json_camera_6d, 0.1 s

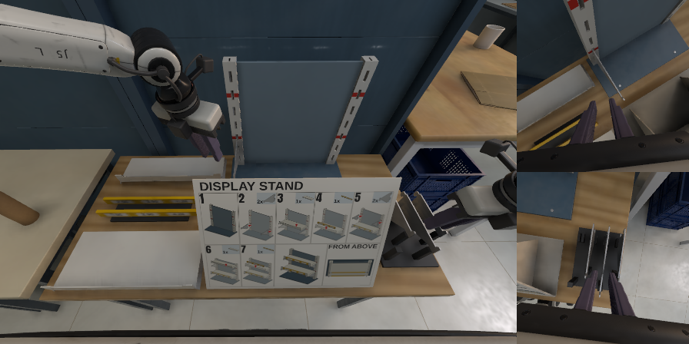R 428 123 489, 0 49 87, 100 -1 0, 24. L -120 -47 526, 11 46 88, 92 28 -26, 27. Base. Head 0 51. Camera 592, 0 -63 -78
{"right": {"position": [0.428, 0.123, 0.489], "rotation": [-0.011, -0.873, 0.488, 1.000, -0.011, 0.003], "gripper": 0.024}, "left": {"position": [-0.120, -0.047, 0.526], "rotation": [0.369, -0.843, 0.392, 0.923, 0.282, -0.262], "gripper": 0.027}, "base": [0.000, 0.000, 0.000], "head": [-0.002, 0.889]}

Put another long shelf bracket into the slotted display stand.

{"right": {"position": [0.428, 0.130, 0.497], "rotation": [-0.011, -0.874, 0.486, 1.000, -0.011, 0.002], "gripper": 0.024}, "left": {"position": [-0.146, -0.043, 0.510], "rotation": [0.503, -0.795, 0.339, 0.851, 0.388, -0.353], "gripper": 0.028}, "base": [0.000, 0.000, 0.000], "head": [-0.004, 0.888]}
